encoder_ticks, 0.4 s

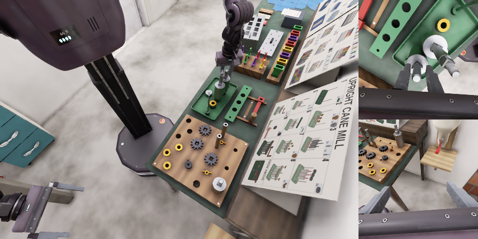R joints 51 86 -90 106 -10 23 55, 462 -283 213, 47 67 -57, 82 -57 0, 110. L joints 81 105 -118 110 -54 -10 61, 244 494 134, 0 1 -100, -51 -86 -1, 29. Torso joints 831. Base. Camera 680 18 766, -47 20 -86, 53 84 -9
2634,3030,1021,3250,1940,2312,2671,110,2969,3240,708,3302,1430,1932,2740,29,831,0,0,2048

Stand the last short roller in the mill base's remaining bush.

2634,3031,1021,3251,1940,2312,2671,110,3001,3276,735,3328,1369,1932,2738,29,832,0,0,2048
